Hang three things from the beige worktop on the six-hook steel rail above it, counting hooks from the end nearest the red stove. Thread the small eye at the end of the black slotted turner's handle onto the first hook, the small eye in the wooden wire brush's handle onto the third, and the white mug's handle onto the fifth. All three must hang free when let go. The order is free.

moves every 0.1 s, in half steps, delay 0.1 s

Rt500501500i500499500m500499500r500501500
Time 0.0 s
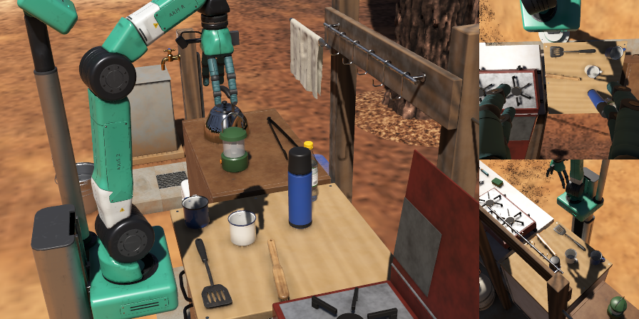C527 R478624578500600500476500597126t518426647i518574647m482574647r482426647e421601547

R501504504500502500500t500512500i500488500m500488500r500512500
R503512508500504500500
R505524518500508500500t500511499i500489499m500489499r500511499
R509540530500512500500t500507499i500490499m500490499r500510499
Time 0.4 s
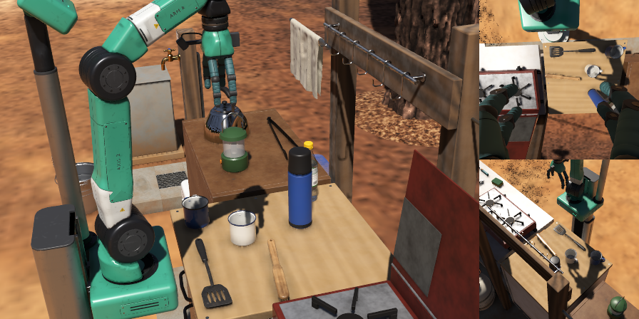C527 R478626580500600500478500598109t518437647i518562647m482562647r482438647e421601547

R509558545498518501500t500506500i500489500m500489500r500511500
R505576554498522501500t500505500i500488500m500488500r500512500
R498590562498526501500t500505500i500488500m500488500r500512500
R490600564500530500500t500507500i500488500m500488500r500512500
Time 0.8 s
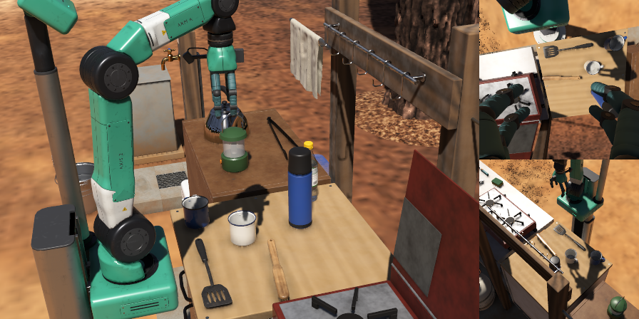C527 R480639590499600498492502600089t518445647i518550647m482550647r482450647e422601548

R481604561500530500500t500508500i500488500m500488500r500512500
R472606555500530500500t500509500i500488500m500488500r500512500
R467606551500532500500t500509500i500490500m500490500r500510500
R465608548500534500500t500509500i500495500m500495500r500505500
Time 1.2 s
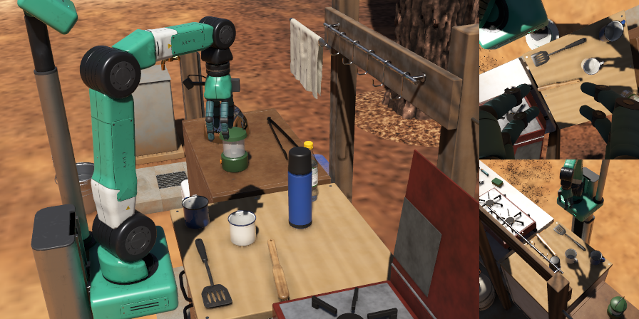C527 R475662602499600497514503599065t518455646i518536647m482536647r482464647e422601550

R466610542500536500500t500511500i500497500m500497500r500503500
R466612540500538500500t500501500i500497500m500497500r500503500
R467612537500542500500t500507499i500486497m500486497r500514497
R469614533499544498500t500505500i500499500m500499500r500501500
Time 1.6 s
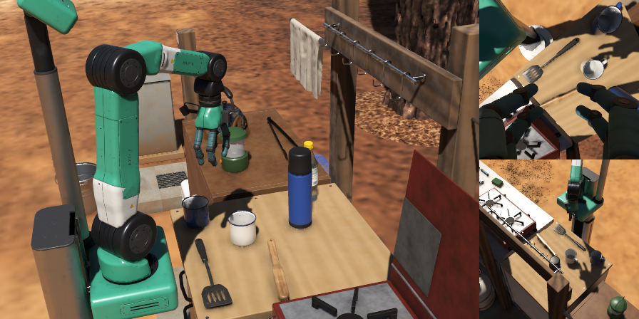C527 R468686611498600497540504591052t518463647i518531647m482531647r482469647e425601554

R472616531501548497500t500505500
R475618527503552498500t500502500
R475620524503554498500t500501500
R475618520503556498500
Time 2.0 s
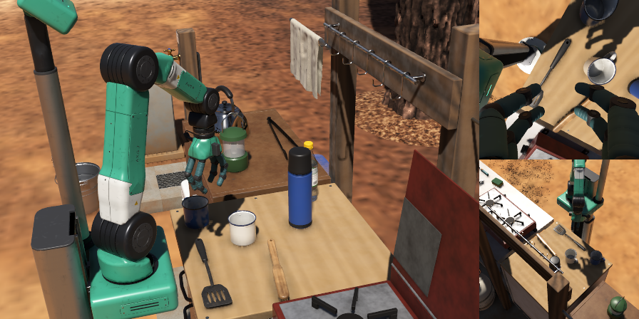C527 R462711617499600497570503571046t518468646i518530647m482530647r482470647e430604565

R474620515503558498500
R473620506503556498500
R477618501502548499500
R481610501502534499500
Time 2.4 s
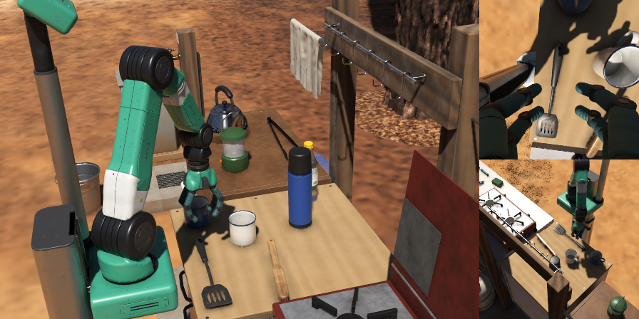C527 R456737620500600499593501538045t518469646i518530647m482530647r482470647e436610581

R487596499502522499500
R493578497
R498556497502504499500
R499534498
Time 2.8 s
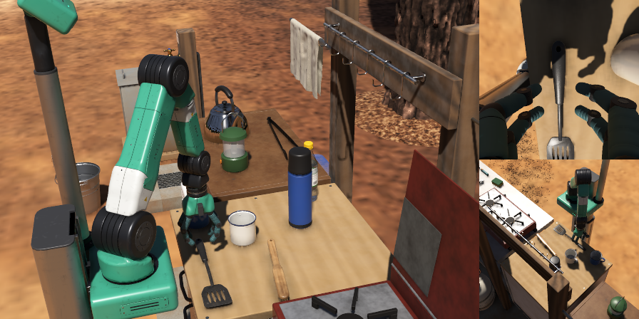C527 R454756620500600499597500525045t518469646i518530647m482530647r482470647e443620598

R499518498
hold
hold
R500500500
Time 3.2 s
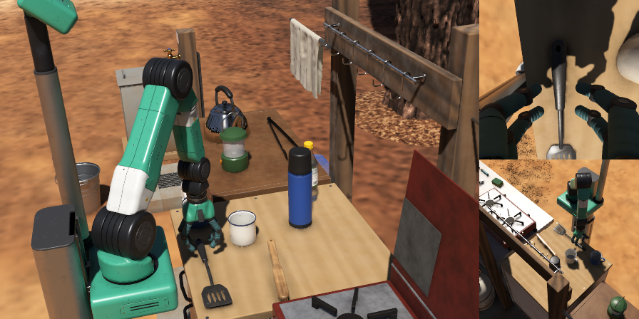C527 R454759619500600500597500524045t518469646i518530647m482530647r482470647e445624602

R500504500
R500512500
R501522502
R501530502500498500500
R501532502
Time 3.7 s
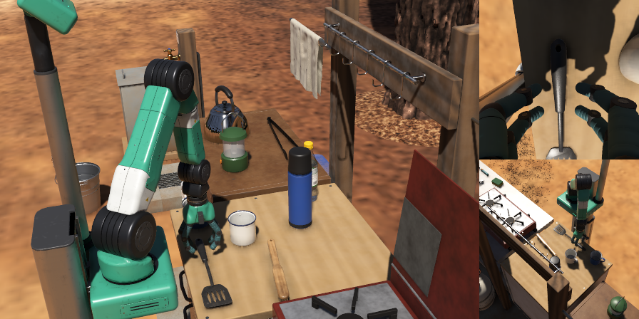C527 R454762619500600500597500524045t518469646i518530647m482530647r482470647e446625603

R501530502
R500522500
R500514500
R500508500
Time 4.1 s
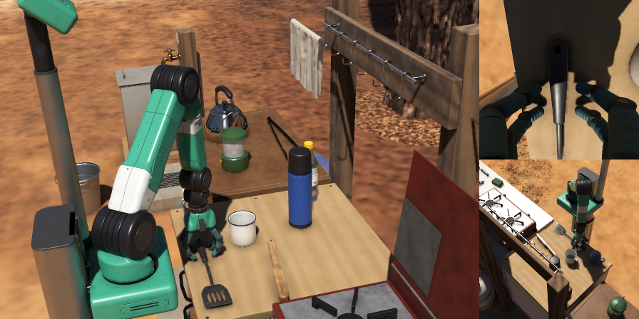C527 R454768620500600500597500525045t518469646i518530647m482530647r482470647e448630608

hold
hold
R498500501t500504500i500495500m500495500r500505500
hold
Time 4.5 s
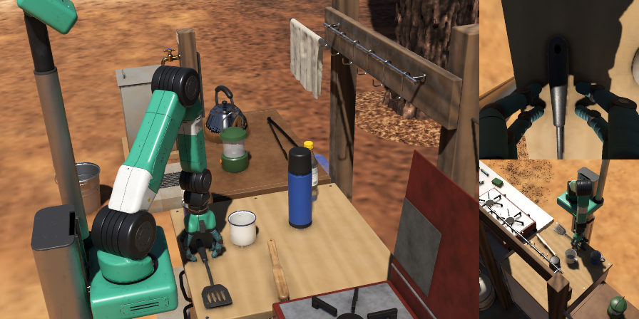C527 R454769620500600500597500525045t518469646i518530647m482530647r482469647e449631609

R499500503500502500500t500504500i500495500m500495500r500505500
Rt500504500i500495500m500495500r500505500
Rt500504500i500495500m500495500r500505500
Rt500504500i500495500m500495500r500505500
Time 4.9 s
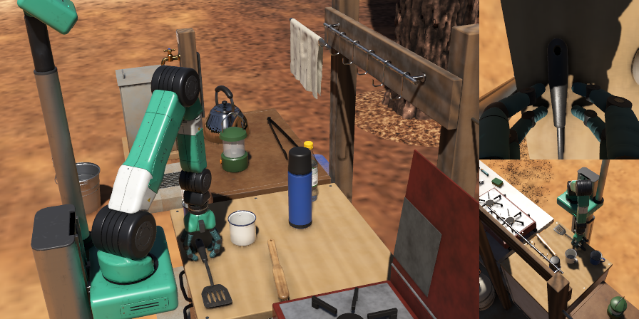C527 R454769620500600500597500524032t518476646i518524647m482523647r482476646e448631609

Rt500504500i500495500m500495500r500505500
Rt500504500i500495500m500495500r500505500
Rt500504500i500495500m500495500r500505500
Rt500504500i500495500m500495500r500505500
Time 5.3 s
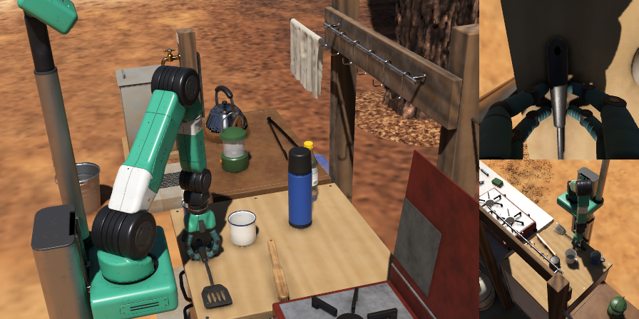C527 R454769620500600500597500524023t518480646i518519647m482518647r482481647e448631609

Rt500501500i500499500m500495500r500505500
Ri500498500m500499500r500501500
Rt500509496i500485494m500486494r500514494
Rt500519492i500472487m500474487r500526487
R500500500t500525488i500465480m500466480r500535480
Ri500466481m500467481
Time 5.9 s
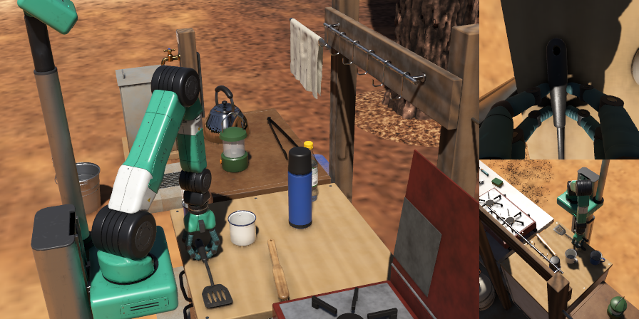C527 R454769620500600500597500524018t518482646i518516646m482515646r482484646e448631609

Rt500523489r500533481
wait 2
R500494500
R500482500e500482500
R500466500e501466502
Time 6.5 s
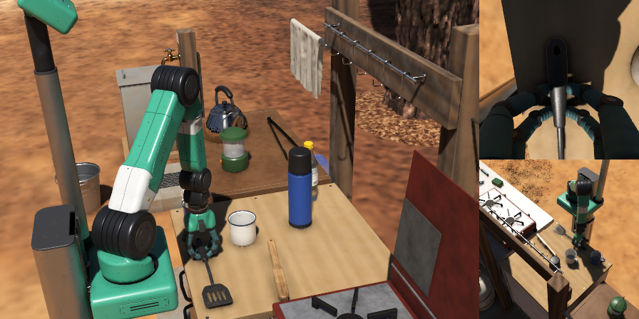C527 R454768620500600500597500524017t518483646i518516646m482514646r482485646e448631609

R500452500e500454500
R500446500e498448494
R499446498e497448492
R499454498e501454497
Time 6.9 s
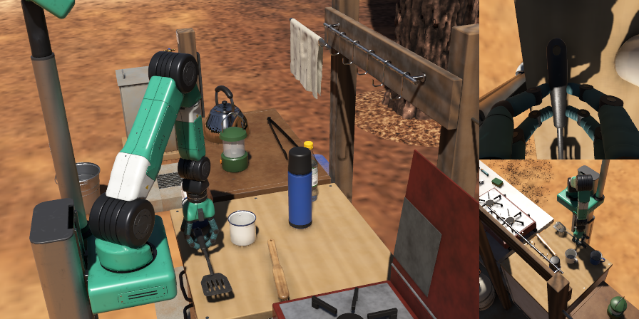C527 R454757620500600500597500524017t518483646i518516646m482514646r482485646e448622608

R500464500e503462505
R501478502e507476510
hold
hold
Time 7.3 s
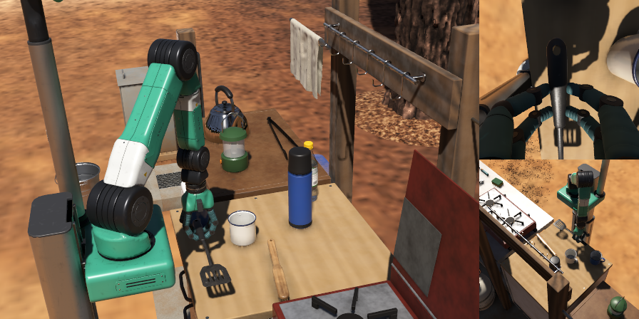C527 R454751620500600500597500524017t518483646i518516646m482514646r482485646e448614609

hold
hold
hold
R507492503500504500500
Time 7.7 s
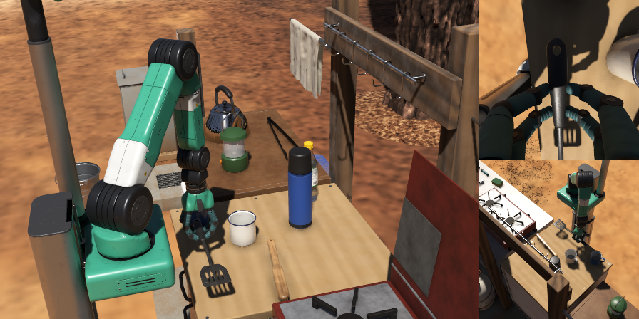C527 R454751620500600500597500524017t518483646i518516646m482514646r482485646e448614609

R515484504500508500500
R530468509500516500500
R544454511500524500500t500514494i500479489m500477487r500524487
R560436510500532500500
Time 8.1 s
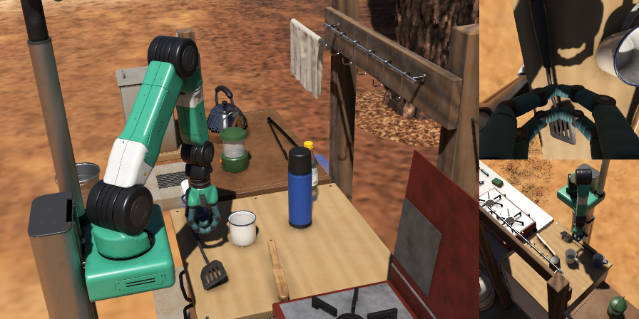C527 R458746622500600500599500516000t518492642i518502641m482505642r482495642e449611606

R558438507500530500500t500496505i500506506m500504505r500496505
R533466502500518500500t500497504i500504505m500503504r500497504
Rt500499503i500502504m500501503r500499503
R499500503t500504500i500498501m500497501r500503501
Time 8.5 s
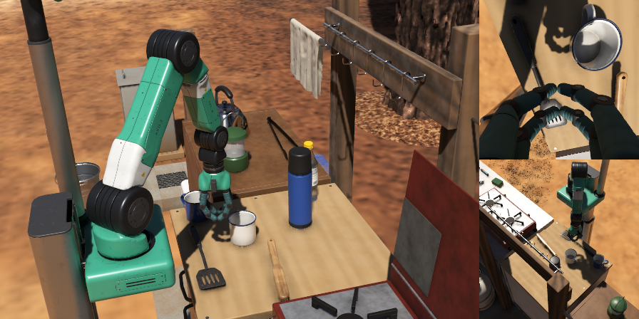C527 R467737623500600501600500499001t518489646i518506646m482508646r482492646e451605597

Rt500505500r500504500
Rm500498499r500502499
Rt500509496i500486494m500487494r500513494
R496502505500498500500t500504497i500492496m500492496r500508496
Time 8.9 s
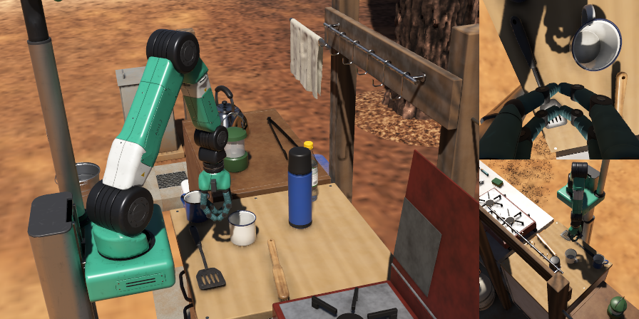C527 R467737623500600500600500499000t518493647i518506647m482507647r482493647e451605597

R491502511500496500500t500491499i500508499m500508499r500492499
R479504522500490500500t500484500i500523500m500522500r500478500
R465508534500484500500t500480501i500526501m500524501r500476501
R446516549500476500500t500484501m500519501
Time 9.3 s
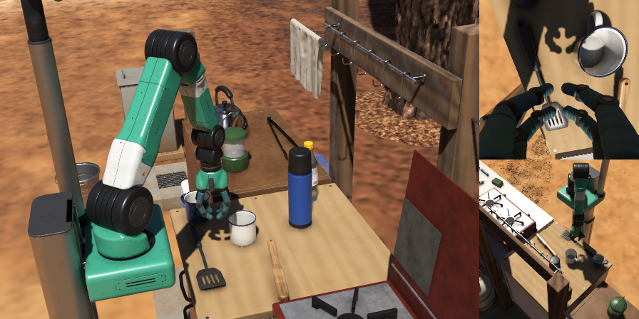C527 R464737626500600500600500504019t518482646i518516646m482517646r482483646e449605598

R433524558500472500500r500491500
R435542554500474500500
R444564545500478500500
R463572527501486502500
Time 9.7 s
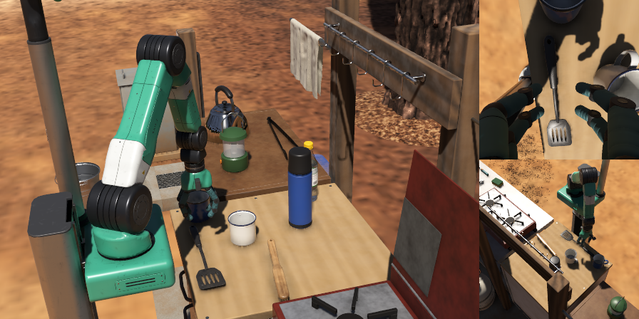C527 R451744637501600500597499522045t518470647i518531647m482531647r482470647e442610608

R482568512501492502500
R496550501
R498532497
R499516498
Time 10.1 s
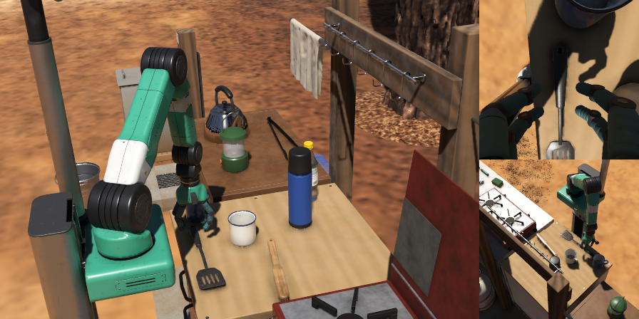C527 R447757639500600500596500528045t518470647i518531647m482531647r482469647e441621619

hold
hold
hold
R502504499
R503512501500502500500
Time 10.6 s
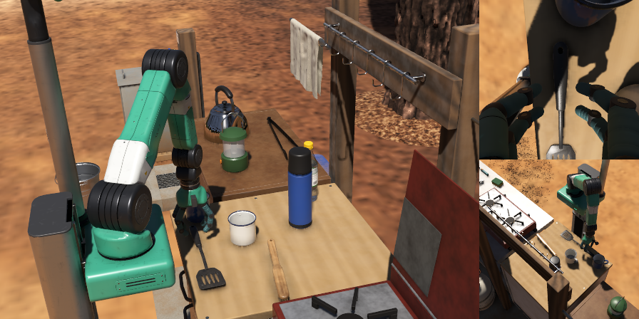C527 R447759639500600500596500528045t518470647i518531647m482531647r482469647e441623620

R504524499
R504532499500502500500
R503534498
R502530499
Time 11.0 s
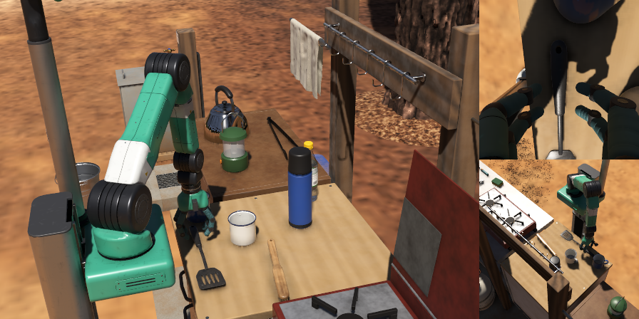C527 R448763639500600500596500526045t518470647i518531647m482531647r482469647e443627622

R500524500
R500516500
R500508500
hold
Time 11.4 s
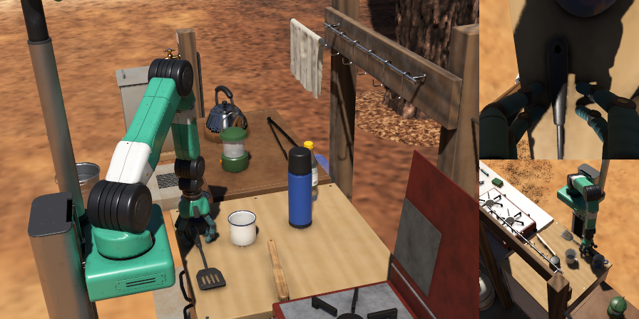C527 R448768639500600500596500526045t518470647i518531647m482531647r482469647e444631625

hold
Rt500506500i500494500m500495500r500505500
R499502503
Rt500506500m500495500r500505500
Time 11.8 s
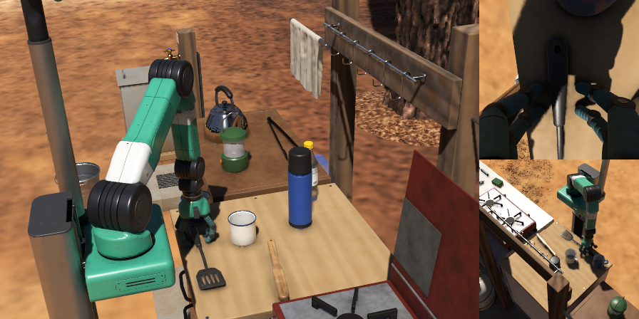C527 R448768639500600500596500526040t518472647i518529647m482529647r482471647e444631625

Rt500506499i500494500m500495500r500505500
Rt500506499i500494500m500495500r500505500
Rt500506500m500495500r500505500
Rt500505500i500494500m500495500r500505500
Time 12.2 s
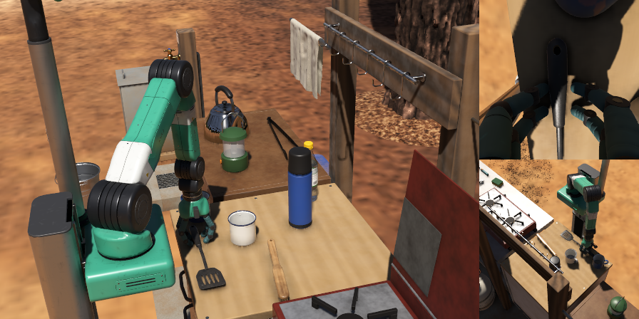C527 R448768639500600500597500526027t518480646i518523647m482524647r482477646e444632625

Rt500505500i500494500m500495500r500505500
Rt500505500i500494500m500495500r500505500
Rt500500499i500499500m500495500r500505500
Rt500500499m500495500r500505500
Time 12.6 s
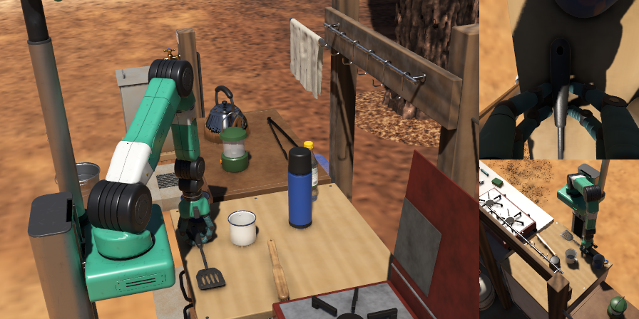C527 R448768639500600500597500526021t518484647i518521647m482519647r482483647e444631625

Rm500500499r500505500
Rt500506498i500491497m500493497r500507497
Rt500516494i500477491m500479491r500519491
Rt500523489i500465483m500467483r500530483
R500500500t500524488i500464481m500465481r500532481
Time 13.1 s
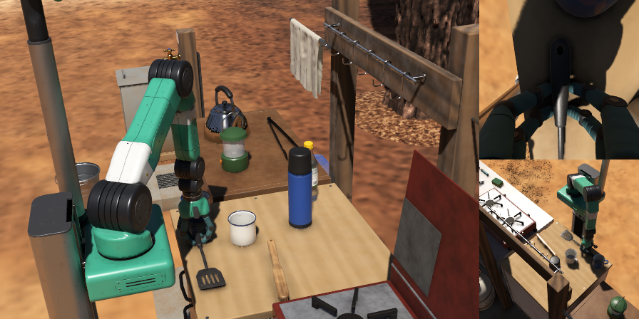C527 R448769639500600500596500526019t518485646i518519647m482517646r482486646e444632625

R500494500
R500488500
R500476500
R500464500
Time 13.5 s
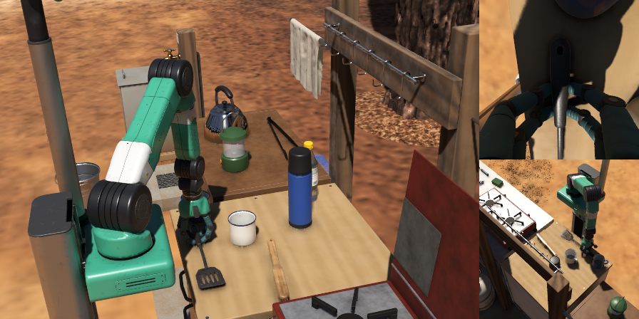C527 R448768639500600500596500526017t518485646i518518646m482516646r482486646e443631625

R500450500
R500446500
R499450498
R500458500
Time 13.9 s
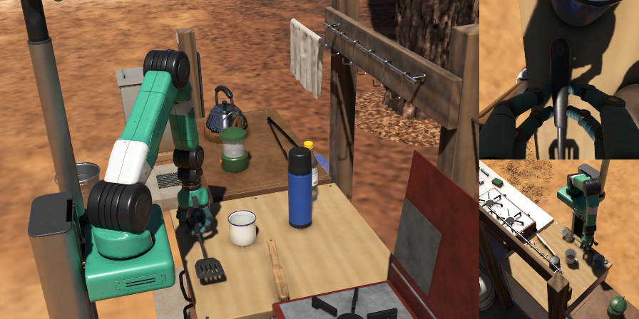C527 R448758640500600500597500526017t518485646i518518646m482516646r482486646e442623620

R500470500
R500482500
R500492500
hold
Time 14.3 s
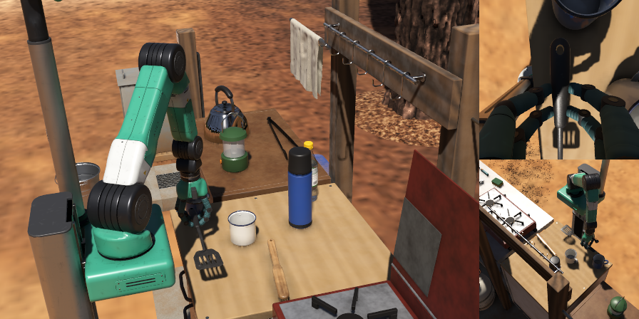C527 R448751639500600500596500526017t518485646i518518646m482516646r482486646e440617616

hold
R506494501500504500500
R514484500500506500500
R526468499500512500500
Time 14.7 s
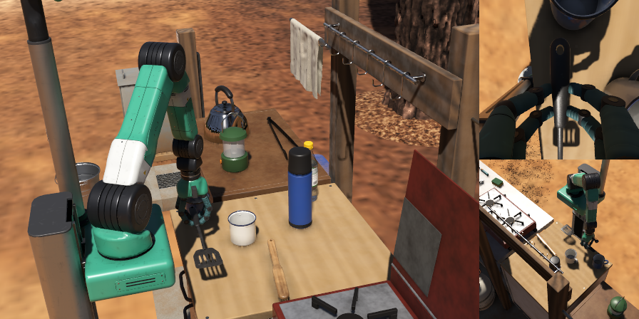C527 R449750640500600500597500525017t518485646i518518646m482516646r482486646e441617615

R537452497500518500500
R549436494499524498500
R560422488499528498500
R568410483500532500500
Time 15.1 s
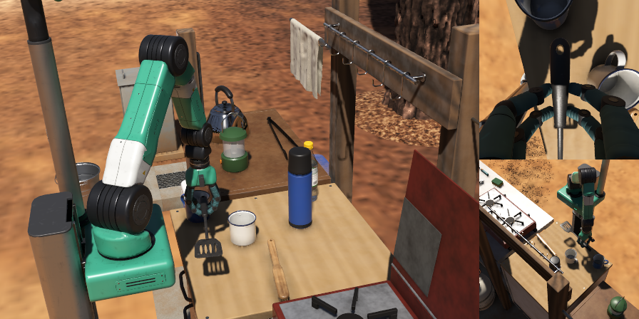C527 R459737638500600500600500508017t518485646i518518646m482516646r482486646e444608604

R575404478502536499500
R576404473501536497500
R576404473501536497500
R576408470502536496500
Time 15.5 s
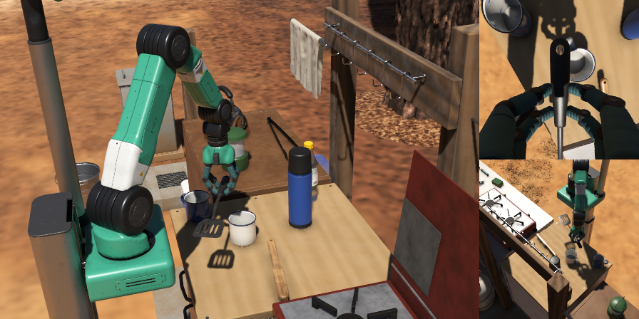C527 R473719634501600501599499485017t518485646i518518646m482516646r482486646e446600592

R577410467502536496500
R579410463504536495500
R578410462504534495500
R578414459504532495500
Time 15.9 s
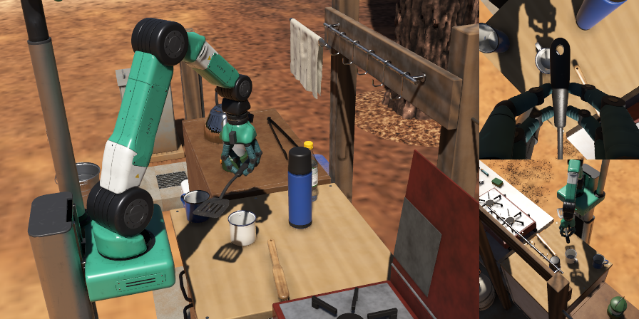C527 R490700626505600504591497459017t518485646i518518646m482516646r482486646e446594579

R580416458504532495500
R579418456506532494500
R580418453504534492500
R578418447506532491500
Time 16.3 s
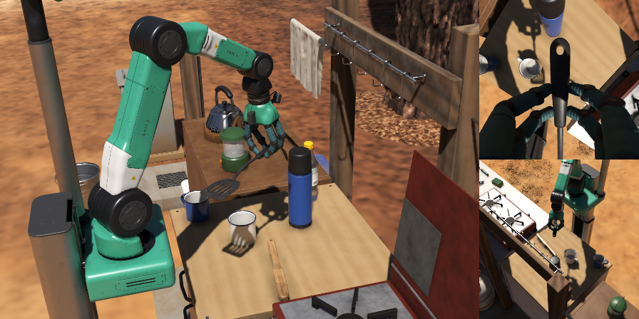C527 R507681617510599507579496438017t518485646i518518646m482516646r482486646e446591570

R574420445506530491500
R568418440504530492500
R564418435504532492500
R563416433504530492500
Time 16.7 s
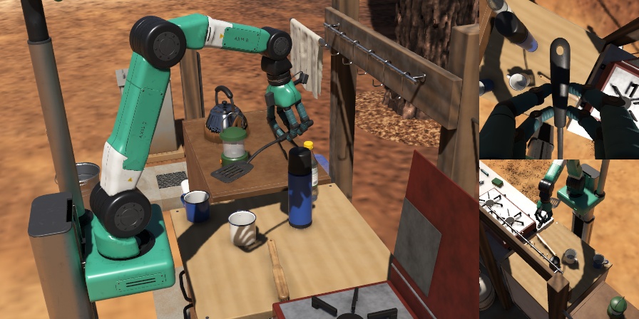C527 R522664605517598508562495422017t518485646i518518646m482516646r482486646e447590563

R563416436504530492500
R569416446503526493500
R579420456503522493500
R585430469501518494500
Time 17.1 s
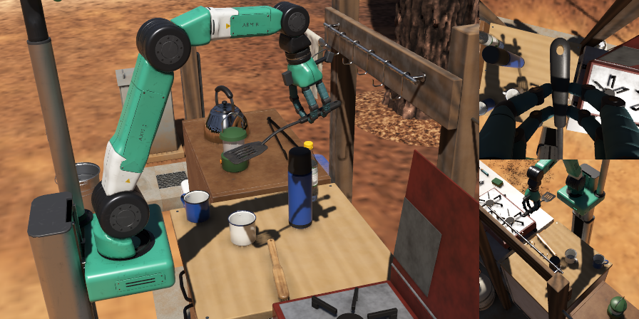C527 R537646592524597507545496411017t518485646i518518646m482516646r482486646e451590559

R584440482502514496500
R573456494501508497500
R559472501501504497500
R542486505
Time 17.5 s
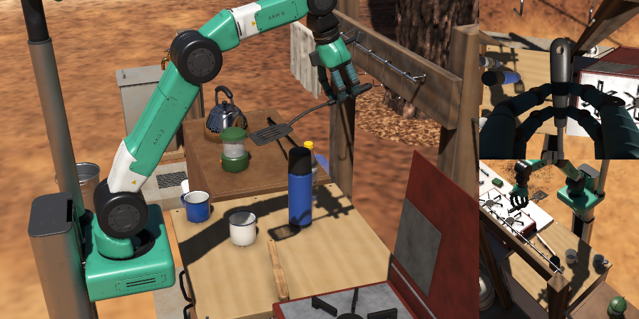C527 R553635589526596506537496407017t518485646i518518646m482516646r482486646e467598562

R529492504
R524496503
R521500503
R517502503
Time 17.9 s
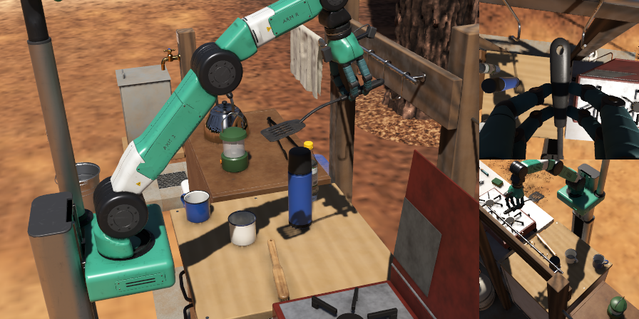C527 R560633589527596506536496407017t518485646i518518646m482516646r482486646e478607565

R511502502
hold
hold
hold
R500500500
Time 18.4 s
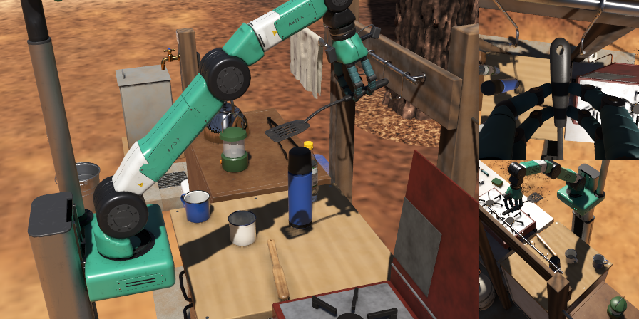C527 R562634590527596506536496407017t518485646i518518646m482516646r482486646e482610566

R502500499
R502500496501502502500
R503500491501504502500
R504500488501504502500
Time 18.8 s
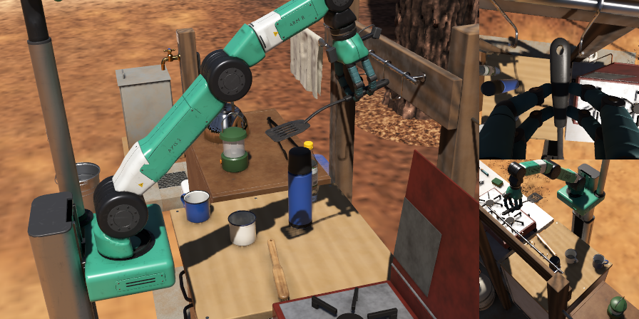C527 R562634589527596506535496407017t518485646i518518646m482516646r482486646e483611566

R504498488501504502500
R502498489
R502502489500504500500
R502500489
